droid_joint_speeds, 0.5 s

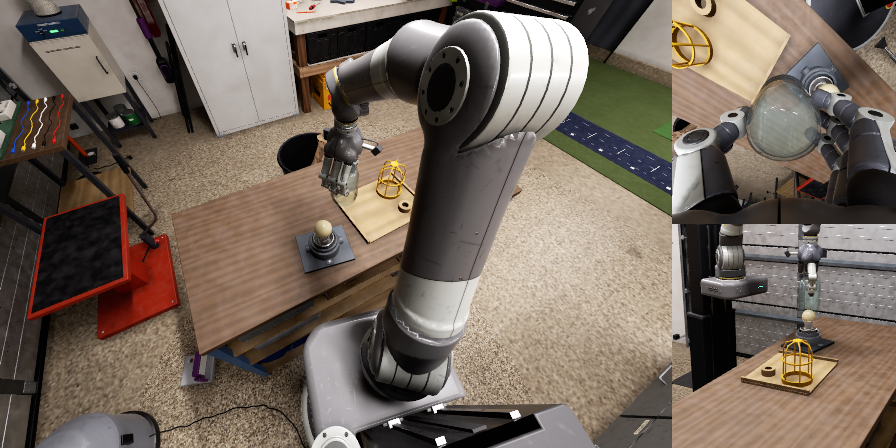R joints 28 17 29 105 -29 70 -150, 561 -28 285, 0 0 -100, -72 70 -1, 83, tips 0 -54 176, 30 44 178, 0 52 178, -30 43 178. Torso joints 828. Camera 11 139 838, 57 -14 -81, -25 -97 0

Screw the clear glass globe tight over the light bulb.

[0.35, -0.14, 0.61, 0.28, -0.03, -0.08, -0.71, 0.55, 0.000, 0.000, 0.000, 0.000, 0.000, 0.000, 0.000, 0.000, 0.000, 0.000, 0.000, 0.000, 0.002]
